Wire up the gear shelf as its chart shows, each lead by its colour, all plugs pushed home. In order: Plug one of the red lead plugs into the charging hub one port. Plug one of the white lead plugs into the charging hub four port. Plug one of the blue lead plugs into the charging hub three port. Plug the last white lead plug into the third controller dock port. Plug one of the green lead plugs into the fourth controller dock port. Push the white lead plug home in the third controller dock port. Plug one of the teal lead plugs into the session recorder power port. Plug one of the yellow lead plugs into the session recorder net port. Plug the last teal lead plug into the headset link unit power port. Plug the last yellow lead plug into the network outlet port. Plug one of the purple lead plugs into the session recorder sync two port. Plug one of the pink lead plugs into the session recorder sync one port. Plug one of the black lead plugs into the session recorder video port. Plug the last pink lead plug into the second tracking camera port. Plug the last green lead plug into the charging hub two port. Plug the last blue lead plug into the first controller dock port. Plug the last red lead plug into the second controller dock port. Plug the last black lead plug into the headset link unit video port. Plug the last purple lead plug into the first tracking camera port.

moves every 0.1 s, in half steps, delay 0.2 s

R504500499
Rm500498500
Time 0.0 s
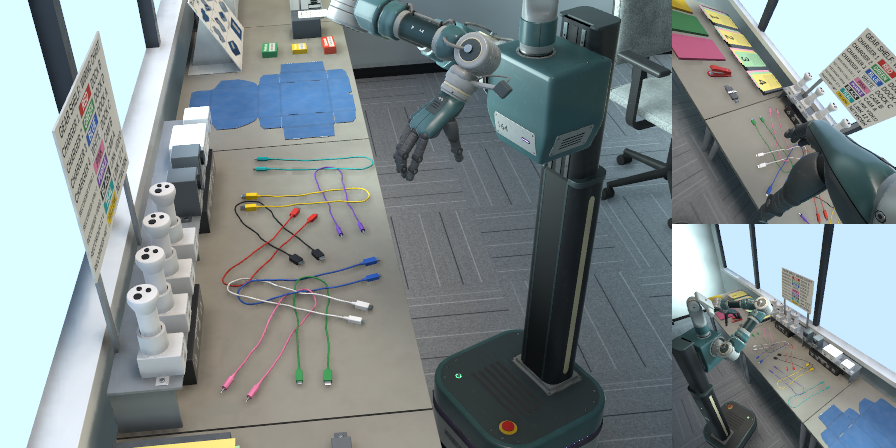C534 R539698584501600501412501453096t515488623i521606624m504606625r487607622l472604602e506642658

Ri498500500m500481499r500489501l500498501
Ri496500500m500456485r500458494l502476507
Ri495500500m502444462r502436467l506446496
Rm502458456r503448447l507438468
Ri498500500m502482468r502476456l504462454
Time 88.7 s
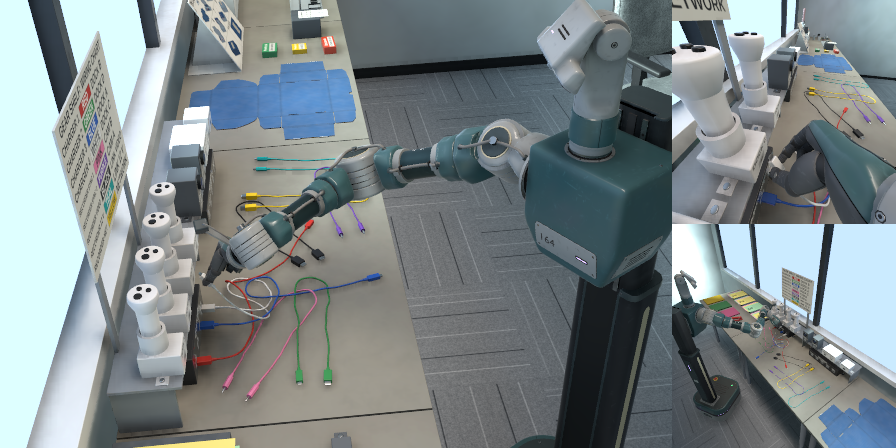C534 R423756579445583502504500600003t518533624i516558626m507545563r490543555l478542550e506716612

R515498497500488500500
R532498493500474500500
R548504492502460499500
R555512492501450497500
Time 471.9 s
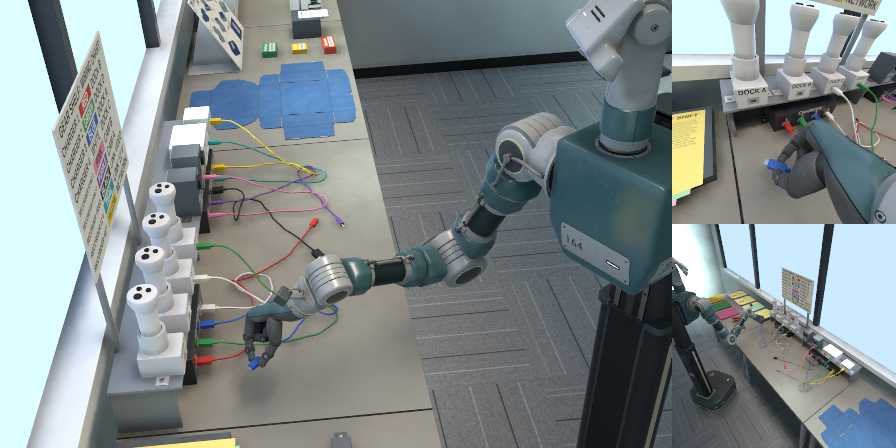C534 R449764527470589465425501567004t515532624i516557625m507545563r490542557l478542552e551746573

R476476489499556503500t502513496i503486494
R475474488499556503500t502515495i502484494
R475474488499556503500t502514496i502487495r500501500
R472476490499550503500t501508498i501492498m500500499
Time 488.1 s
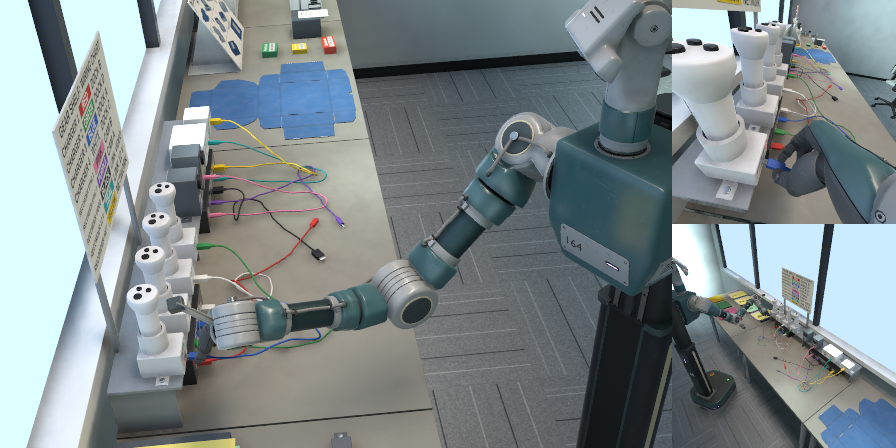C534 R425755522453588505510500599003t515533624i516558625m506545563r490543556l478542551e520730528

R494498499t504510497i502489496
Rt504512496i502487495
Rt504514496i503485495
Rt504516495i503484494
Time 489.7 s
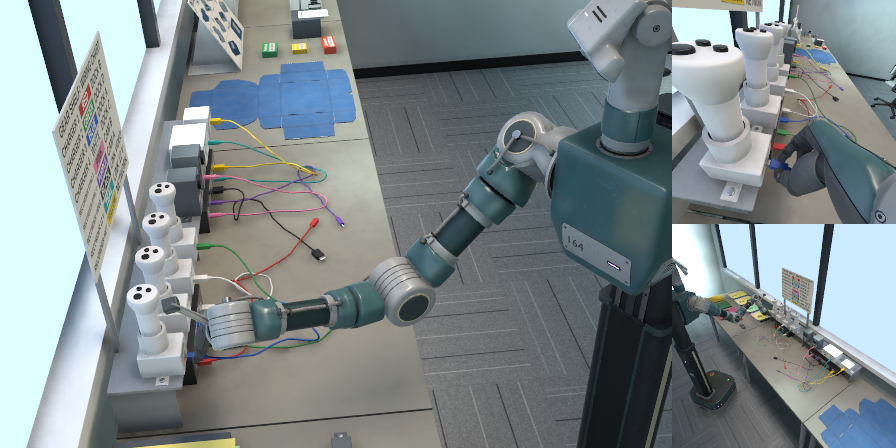C534 R424755522453588505510500599001t513535624i516558625m506545563r490543556l478542551e519728527

R492498498499506503500
R492498498
hold
hold
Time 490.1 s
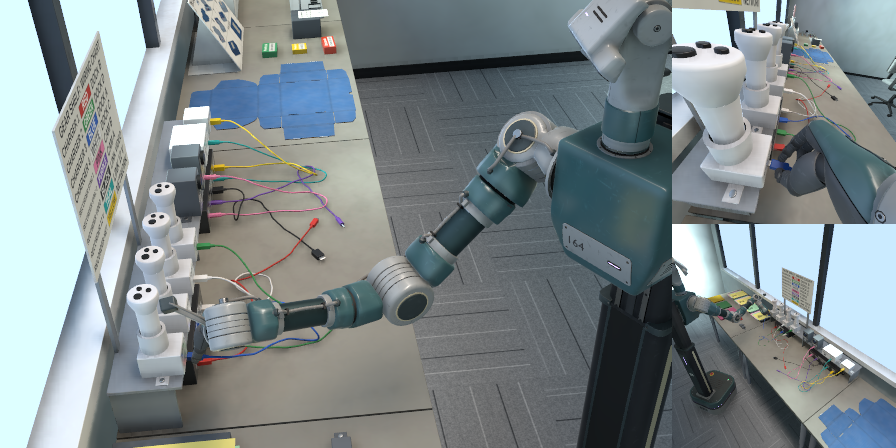C534 R423755522453588507513500599001t512536624i516558625m506545563r490543556l478542551e518727526

R490500499t511529487i507469484
R487502499501502502500t511531485i507467482
R489502498t511531485
R493498497498502501500
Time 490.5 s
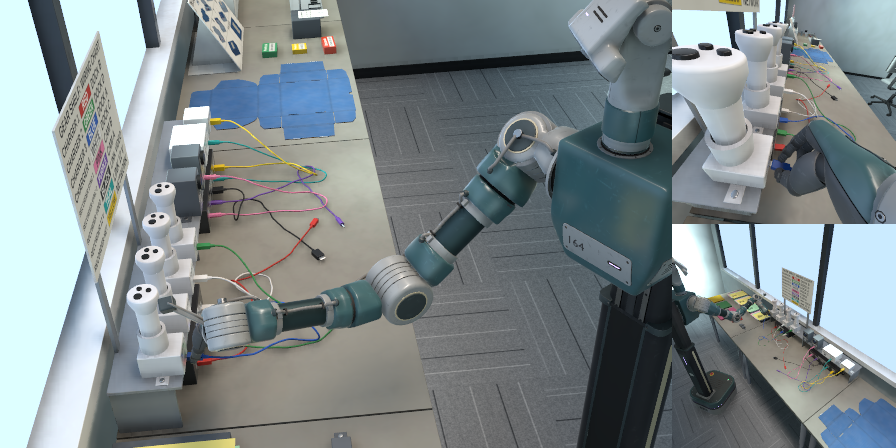C534 R422755522453588507513500599001t513535624i516558625m506545563r490543556l478542551e517726526

R493498500498502501500
R493498500
hold
hold
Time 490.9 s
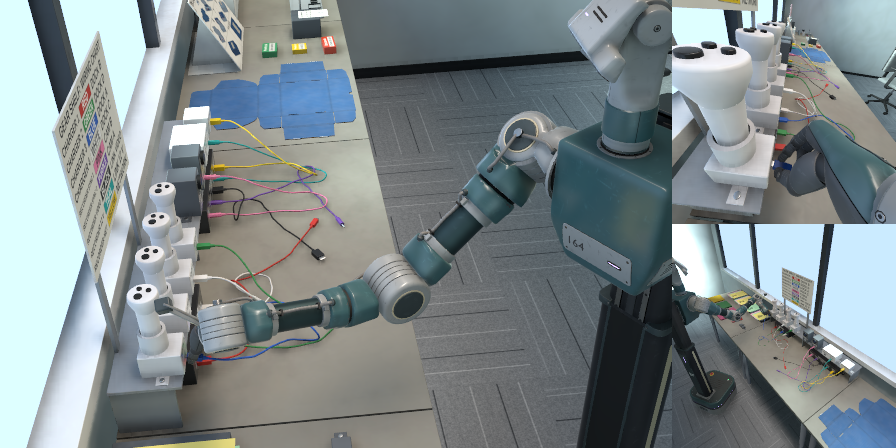C534 R422756522454588508516499599001t513536624i516558625m506545563r490543556l478542551e516725525

R493498500
R490498499
hold
R490498499
hold
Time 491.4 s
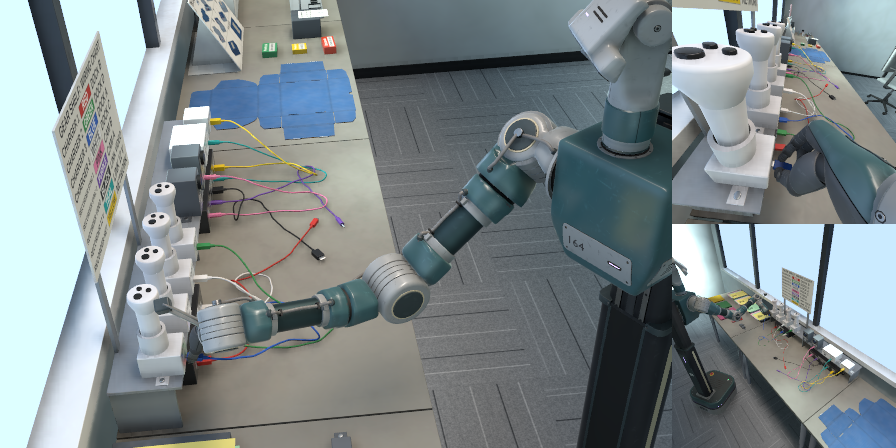C534 R422755522454588508516499599001t513536623i516558625m506545563r490543556l478542551e516724525

hold
R490498499t512530485
hold
R488498501
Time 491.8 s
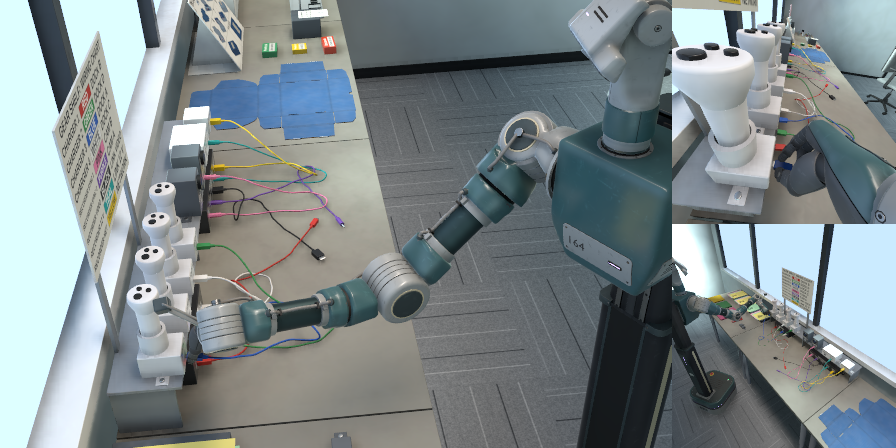C534 R422755522454588508516499599001t513536623i516558625m506545563r490543556l478542551e516724525

R488498501
hold
hold
hold
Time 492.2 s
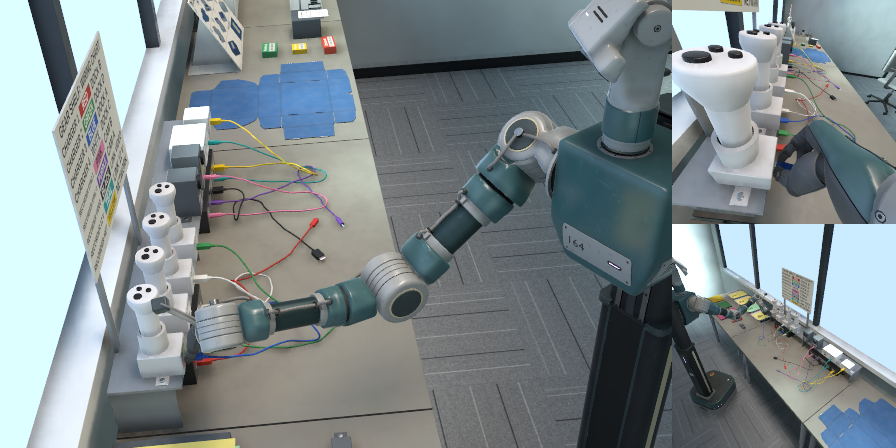C534 R421755522454588508516499599001t515536623i516558625m506545563r490543556l478542551e515723525

hold
R494498502499496503500t510535481i509462477
R497500502499490503500t510537480i509461476
R497500502501486502500
R497500502501484502500i510461475
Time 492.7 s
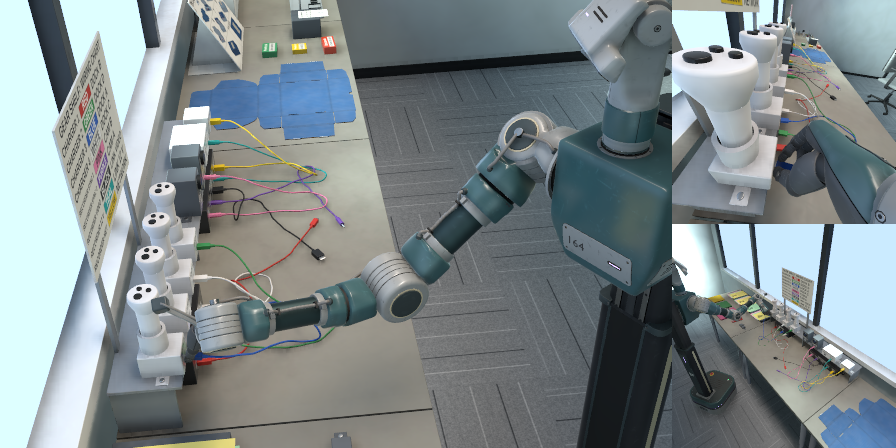C534 R421755522454588507515500599001t515536623i516558625m506545563r490543556l478542551e515724525

R497498502499484503500
R497498502499486503500
hold
hold
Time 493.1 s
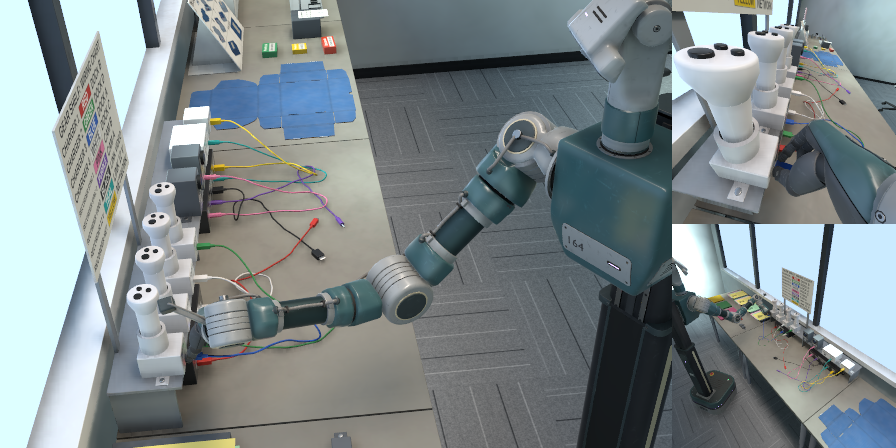C534 R421755522453588502504499600001t517536624i516558625m506545563r490543556l478542551e518728528

hold
R493498500
R490498499500498500500
R488498501
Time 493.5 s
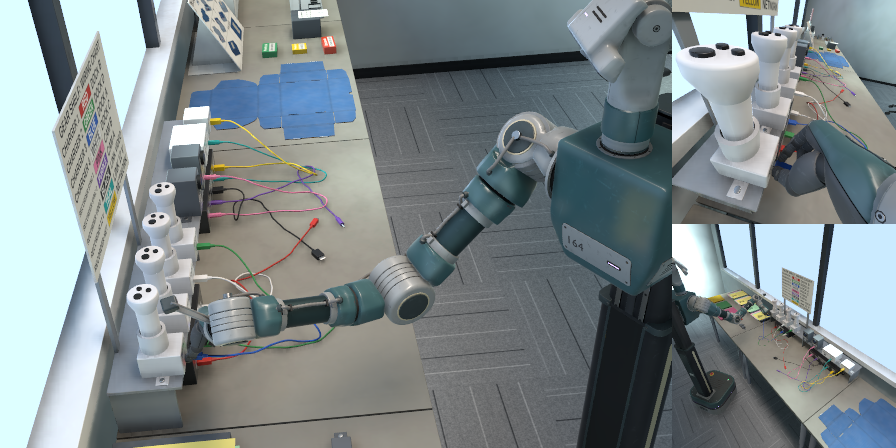C534 R421755522453588501501499600001t517536624i516557625m506545563r490543556l478542551e519729529

R487500502
R486500500499498503500
R487500499499496503500
Rt505538479i509461476
